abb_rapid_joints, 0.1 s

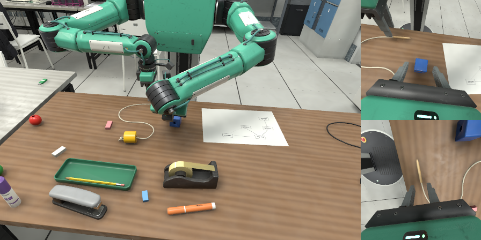R joints 80 30 -89 119 81 -89 -8, 449 -56 45, -1 4 -100, 99 12 -1, 32. L joints 86 14 -99 62 124 -109 50, 581 69 67, -68 1 -73, 1 100 0, 66. Torso joints 506. Base. Camera 1204 195 525, -78 -13 -61, -18 98 2
T_ROB_R: MoveAbsJ [80.1,30.0,-89.2,119.1,81.1,-88.5,-7.9], vmax, fine, tool0;
T_ROB_R: g_MoveTo 32.4;
T_ROB_L: MoveAbsJ [86.5,13.8,-99.2,62.1,123.7,-108.6,50.1], vmax, fine, tool0;
T_ROB_L: g_MoveTo 66.0;
Set_torso [505.7];
Set_base [0.0,0.0,0.0];

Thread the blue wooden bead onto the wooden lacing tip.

T_ROB_R: MoveAbsJ [78.9,29.8,-90.1,118.6,79.5,-87.7,-8.1], vmax, fine, tool0;
T_ROB_L: MoveAbsJ [84.7,14.8,-99.3,63.9,122.6,-106.6,50.7], vmax, fine, tool0;
Set_base [0.0,0.1,0.0];
